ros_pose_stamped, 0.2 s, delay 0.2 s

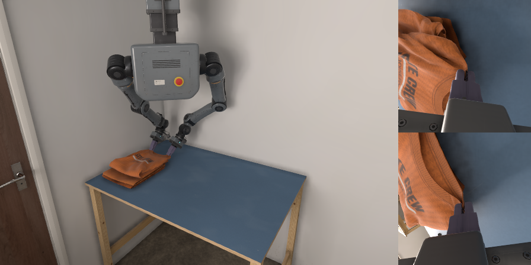R 301 4 62, -31 59 -74, 36 -65 -67, 3. L 410 125 62, -42 45 -79, 53 -58 -62, 3. Base. Camera -1413 46 892, 92 -14 -37, -15 -99 -1
right_pose: {position: {x: 0.3012, y: 0.0040, z: 0.0623}, orientation: {x: -0.904, y: -0.230, z: 0.085, w: 0.351}}
right_gripper: {position: 0.0028}
left_pose: {position: {x: 0.4100, y: 0.1254, z: 0.0623}, orientation: {x: -0.880, y: -0.345, z: 0.120, w: 0.304}}
left_gripper: {position: 0.0031}
base: {forward: 0.0000, left: 0.0000, turn_left: 0.000}

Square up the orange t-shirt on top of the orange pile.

right_pose: {position: {x: 0.3016, y: 0.0033, z: 0.0622}, orientation: {x: -0.904, y: -0.230, z: 0.085, w: 0.350}}
right_gripper: {position: 0.0358}
left_pose: {position: {x: 0.4105, y: 0.1249, z: 0.0625}, orientation: {x: -0.880, y: -0.345, z: 0.119, w: 0.304}}
left_gripper: {position: 0.0361}
base: {forward: -0.0001, left: 0.0001, turn_left: 0.000}
